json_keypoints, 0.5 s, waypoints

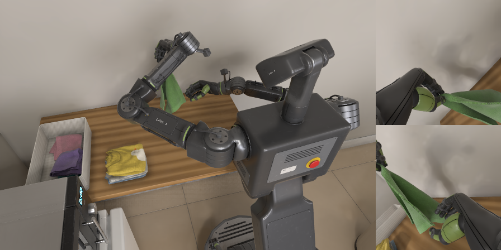R 510 164 1063, -14 91 -38, 99 14 -1, 33, tips 15 23 125, 21 71 125, 4 71 125, -12 72 121, -28 74 110. L 545 261 1246, 27 44 -86, -96 12 -24, 0, tips 16 -38 125, 21 -53 126, 4 -53 126, -12 -47 122, -28 -49 109. Base. Camera -444 442 1863, 68 -19 -71, -29 -95 -3
{"right": {"points": [526.4, 54.8, 1109.0, 483.8, 160.5, 1063.1, 536.3, 168.2, 1062.6], "thumb": [15.4, 22.8, 124.6], "index": [20.7, 70.7, 125.2], "middle": [3.7, 70.9, 125.4], "ring": [-12.4, 71.6, 121.2], "little": [-27.5, 74.2, 109.6]}, "left": {"points": [512.4, 207.9, 1349.1, 534.7, 262.0, 1243.8, 554.4, 259.5, 1248.7], "thumb": [15.9, -37.9, 125.0], "index": [20.6, -53.4, 126.2], "middle": [4.3, -53.1, 126.0], "ring": [-12.2, -47.0, 121.9], "little": [-27.9, -48.9, 109.2]}, "base": [0.0, 0.0, 0.000]}

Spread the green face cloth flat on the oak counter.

{"right": {"points": [526.0, 73.8, 1104.5, 483.3, 179.5, 1058.6, 535.8, 187.2, 1058.1], "thumb": [15.5, 22.5, 124.7], "ring": [-12.4, 72.1, 121.3], "little": [-27.4, 74.0, 109.6]}, "left": {"points": [512.4, 208.0, 1349.1, 534.9, 262.1, 1243.9, 554.2, 259.7, 1248.7], "thumb": [17.3, -61.2, 115.4], "index": [19.7, -38.6, 120.0], "middle": [4.7, -45.6, 122.2], "little": [-27.8, -48.9, 109.2]}, "base": [-0.1, 0.0, 0.000]}
